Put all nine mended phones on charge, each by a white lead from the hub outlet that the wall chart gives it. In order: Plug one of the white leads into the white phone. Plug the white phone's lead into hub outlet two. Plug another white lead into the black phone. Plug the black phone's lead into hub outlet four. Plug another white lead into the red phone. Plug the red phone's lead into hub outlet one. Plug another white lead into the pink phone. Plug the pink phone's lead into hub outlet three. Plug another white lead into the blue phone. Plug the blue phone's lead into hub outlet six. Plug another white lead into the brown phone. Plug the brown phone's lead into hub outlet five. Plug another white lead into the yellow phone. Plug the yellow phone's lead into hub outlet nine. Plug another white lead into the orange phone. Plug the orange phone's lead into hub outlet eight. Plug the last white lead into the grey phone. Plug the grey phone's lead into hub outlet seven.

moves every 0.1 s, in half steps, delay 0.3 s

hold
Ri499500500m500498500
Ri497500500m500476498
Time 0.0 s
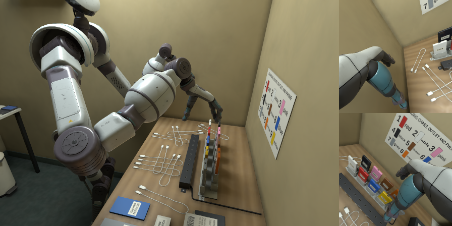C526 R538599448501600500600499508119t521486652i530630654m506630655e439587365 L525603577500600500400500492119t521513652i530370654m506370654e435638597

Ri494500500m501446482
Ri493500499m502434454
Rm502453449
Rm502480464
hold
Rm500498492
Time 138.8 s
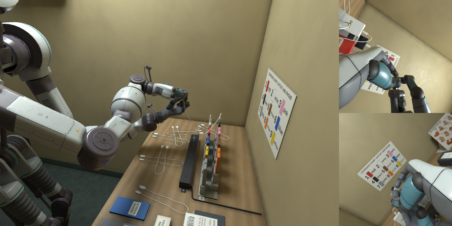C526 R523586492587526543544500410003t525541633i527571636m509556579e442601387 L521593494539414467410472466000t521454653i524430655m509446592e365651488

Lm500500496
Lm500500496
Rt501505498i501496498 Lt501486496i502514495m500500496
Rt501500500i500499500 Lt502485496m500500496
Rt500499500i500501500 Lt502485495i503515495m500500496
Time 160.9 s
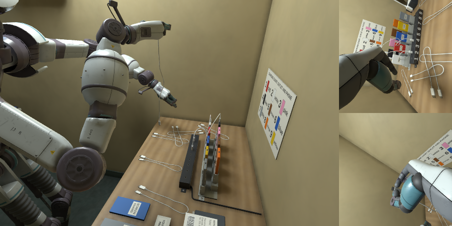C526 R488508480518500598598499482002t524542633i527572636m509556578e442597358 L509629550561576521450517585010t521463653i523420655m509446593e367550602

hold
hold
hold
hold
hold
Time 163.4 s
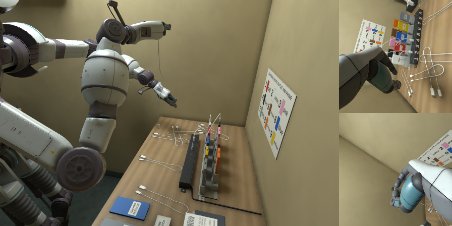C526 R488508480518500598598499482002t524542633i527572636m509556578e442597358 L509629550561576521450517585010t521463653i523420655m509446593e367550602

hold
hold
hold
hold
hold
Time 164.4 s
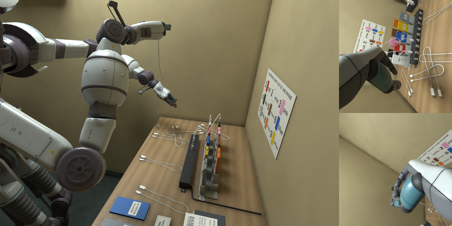C526 R488509481517500599599499483002t524542633i527572636m509556578e441597358 L509629550561576521450517585010t521463653i523420655m509446593e367550602

R503538518502482500500e486512476 L498500498
R503542518502482500500 L489502494500502500500
R503544518500482500500 L477506483500504500500
R501542520500480502500 L459510470500506500500
R501540520500480500500 L439516456500508500500
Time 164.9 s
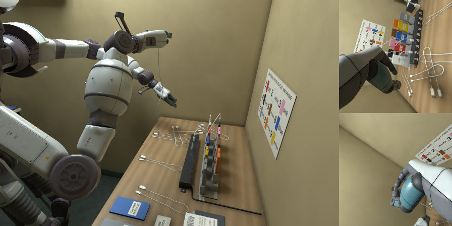C526 R488518485503500600600499497002t524542633i527572636m509556578e438601353 L508630550561577521450517585010t521463653i523420655m509446593e366550602

R501542518500482500500 L421520443500512500500
R501542518500482500500 L412522434500514500500
R503544518500482500500e498486474 L409524430500512500500
R502550516500484500500e498488474 L411526430500512500500
R501556510500488500500e493498477 L419530431498514500500
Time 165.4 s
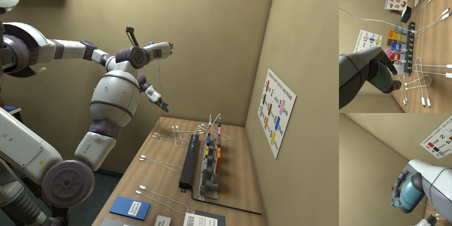C526 R488530491485500599599500515002t524542633i527572636m509556578e436601348 L490634536563576516458516589010t521463653i523420655m509446593e356553604

R503562506500492502500e487508482 L431536431498512500500
R503556504e484512486 L459542429500508500500
R500550502 L487554427500506502500
R500540500 L512556432
R502528500 L526554442
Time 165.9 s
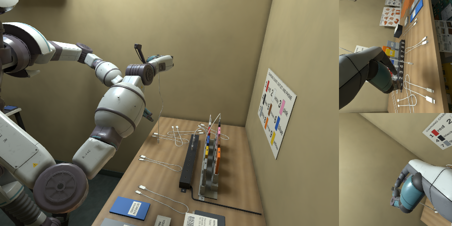C526 R487545494475500597597500525002t524542633i527572636m509556578e433601343 L471643517564576509467516593010t521463653i523420655m509446593e349561604

R502518500 L524540458
R500510500 L515524476
R498504500 L504510489
hold
L500500500
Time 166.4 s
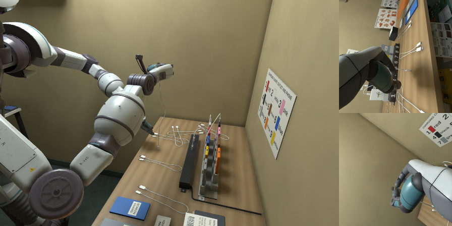C526 R488552494475500597597500525002t524542633i527572636m509556578e431604342 L476655503564577508468516593010t521463653i523420655m509446593e358576598

R500500500
hold
hold
L501516494498502500500
L504534485496504501500
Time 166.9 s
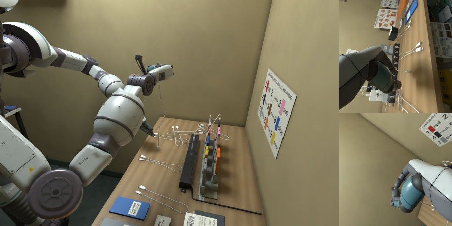C526 R488552494475500597597500525002t524542633i527572636m509556578e431604342 L476655503564577508468516593010t521463653i523420655m509446593e359577597

L512552468494504501500
L518562455494504501500
L523556452
L527540462
L529524478
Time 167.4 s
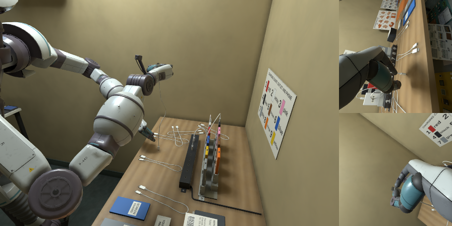C526 R488552494475500597597500525002t524542633i527572636m509556578e431604342 L478666496563577503471520594010t521463653i523420655m509446593e363585593

L527514494
L522508501
L514504502
L506502501
hold
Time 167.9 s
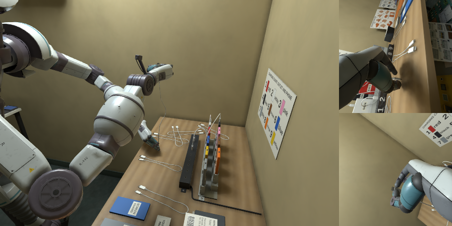C526 R488552494475500597597500525002t524542633i527572636m509556578e431604342 L486672491563577503471520594010t521463653i523420655m509446593e370591587

L500500500
hold
L500500500500502500500t500498500i500502500
L498498500501510494500t500495500i500505500
L496496503503518490500
L496498503501514494500t500495500i501505500
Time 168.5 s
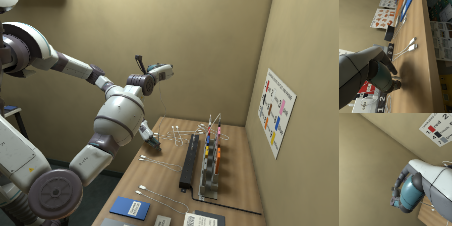C526 R488552494475500597597500525002t524542633i527572636m509556578e431604342 L486673491563577503472520594009t522463653i523420655m509446593e371590587

Lt500496500i501505500
Lt500496500i501505500
L500498500t499496500i500505500
Lt499496500i500505500
Lt500499499i500502499
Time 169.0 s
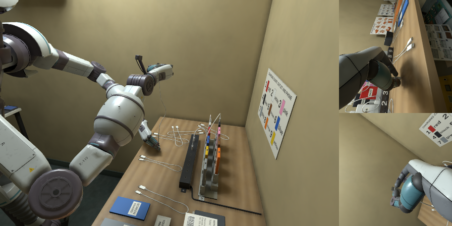C526 R488552494475500597597500525002t524542633i527572636m509556578e431604342 L486672491567574498481520596000t522456653i524428655m509446593e373586589

Lt501495498i501505498m500500498
Lt501491497i501509497m500501496
Lt501489497i502510497
Lm500500496
L500498500t501488496i502512496m500500496
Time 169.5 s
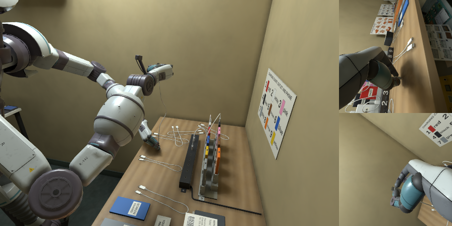C526 R488552494475500597597500525002t524542633i527572636m509556578e431604342 L486672491567574498481520596000t522454653i524431655m509446591e373586589

R500494498500506500500t500509495 L500488500500496500500t501487496i502513495m500500496
R501484494500514500500 L500472498500488502500t501486496i502514495m500500496
R501472490500524500500 L499446496499480504500m500500496
R504458485500534498500 L503424495497472505500m500500496
R519448481500542498500 L515410492497462505500e480538487
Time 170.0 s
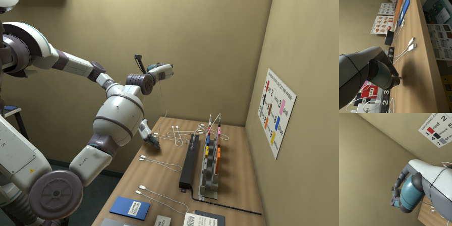C526 R488551493480500598598500520002t523542632i527573636m509556578e429608344 L486669491566575500477520595000t521453653i525431655m509446585e371587589

R535442479500546500500 L529408488497456505500t502487495m500499497e504544473
R558440479500542502500t502507497i501492496 L552414480497454505500e536550456
R574440481500538502500e529486573 L569426476499452504500e564554438
R588440483500534500500e550452539 L581432470499452506500
R593438484500532500500e556438526 L588436467497454507500
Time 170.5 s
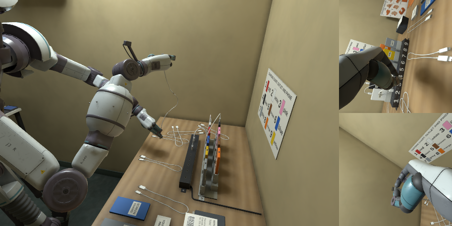C526 R497536488516500599599500484001t523543632i527573636m509556578e426619365 L492646489559579519445521581000t521453653i525431655m509445580e370597584

R594444482500530500500e555432518 L590442467497454505500m500499499
R595450484500528500500e553432515 L592448466499456504500
R599460486500526500500e549428505 L596458466499460504500
R603474485500524500500e543432504 L602472465499462504500
R609488482500522500500e532448513 L606486464501466504500
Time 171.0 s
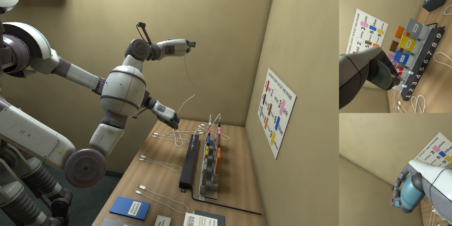C526 R523521483542500591591500458002t523542632i527573636m509556578e440603371 L515631483541583538415519549000t521453653i525431655m509444579e396607560

R609498484500520500500e531444506 L608496464501470504500
R599502488500518500500e527446506 L603502475500474502500
R585500488500516500500e519462519 L593506486500480500500
R564508495500510500500e510482525 L574512505500488498500
R547508501500506500500e507488519 L558514524500494498500
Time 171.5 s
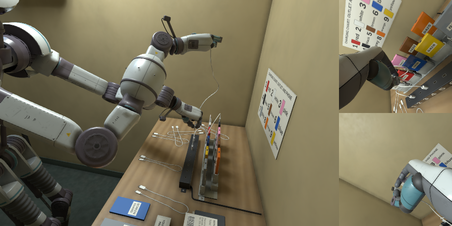C526 R552517479559499581581500441002t523542632i527573636m509556578e450586373 L542627475523585547403515520000t521453653i525431655m509444578e420604531

R533508501 L542508538
R523508503 L528504542
R516506502 L518502544
R514504502 L513496536
R510504501 L508496525
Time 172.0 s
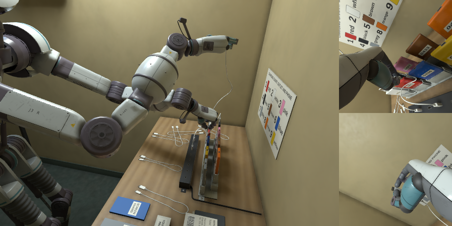C526 R565520478562500578578500438002t523542632i527573636m509556578e451583377 L556630482519586548402514514000t521453653i525431655m509444578e426600524

R506502499 L504498516
L501500508
hold
R500500500
hold
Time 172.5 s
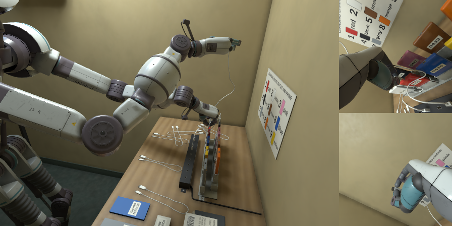C526 R567520478563500578578500437002t523542632i527573636m509556578e452583378 L558630488520586548402515514000t521453653i525431655m509444578e426599527

L500502500
L500504500500496500500
L500508498500494498500
L500510498500492498500
L500510500498492498500
L504508501
